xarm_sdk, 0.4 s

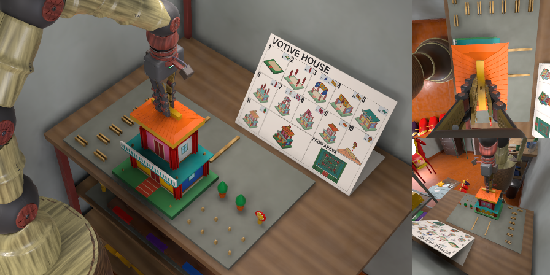R 538 27 282, -1 1 -100, 100 -6 -1, 14. Base. Camera -306 -777 1461, 52 41 -75, 62 -78 0
arm.set_servo_cartesian([538.3, 26.6, 281.7, -179.5, -0.4, 86.4])
arm.set_gripper_position(87)
base.move(0.0, 0.0, 0.0)

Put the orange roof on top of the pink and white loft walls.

arm.set_servo_cartesian([537.8, 26.5, 278.2, -179.7, -0.4, 86.4])
arm.set_gripper_position(64)
base.move(0.3, 0.1, 0.0)
